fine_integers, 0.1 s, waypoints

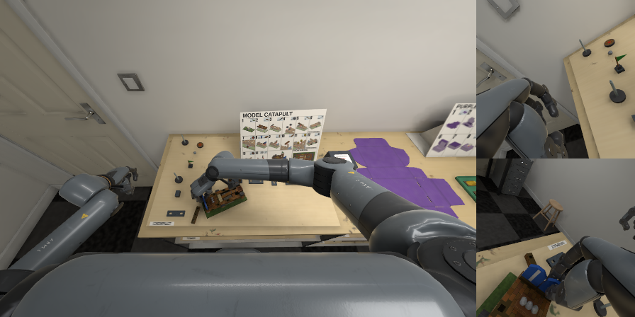R 372 154 92, -6 7 -100, -45 89 9, 1, tips 17 38 124, 24 56 125, 6 55 125, -14 43 56. L 393 421 184, 0 0 -100, -96 -26 0, 10, tips 17 -28 108, 26 -65 109, 6 -44 75, -13 -40 66. Base. Head 0 56. Camera 121 0 774, 56 0 -83, 0 -100 0
37199,15363,9156,7248,-30139,-1318,97,1658,3815,12361,2428,5592,12487,560,5534,12477,-1360,4322,5614,39311,42088,18358,24971,-19063,-43,1036,1722,-2755,10791,2563,-6522,10883,560,-4360,7509,-1313,-4039,6618,0,0,0,-15,9759

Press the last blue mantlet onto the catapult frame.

37238,15341,9075,7050,-30195,-1172,559,1658,3557,12364,2435,5867,12492,560,5802,12485,-1352,4332,5617,39320,42099,18323,24970,-19060,-45,1142,1724,-2692,10788,2563,-6436,10883,560,-4337,7441,-1324,-4072,6658,25,3,-7,41,9684
